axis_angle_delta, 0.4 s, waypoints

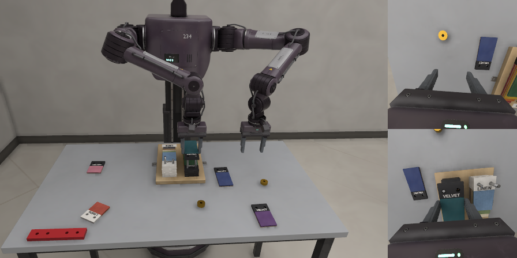R 412 39 954, 0 0 -100, -1 -100 0, 57. L 413 294 952, -1 0 -100, -1 -100 0, 70. Base. Camera 1356 -55 1553, -88 10 -47, 9 100 3

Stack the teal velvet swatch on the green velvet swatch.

right position: 0.0 0.0 -1.4; rotation: 0.90 0.44 0.01 0.2; gripper: 4.7
base: 0.0 0.0 0.0
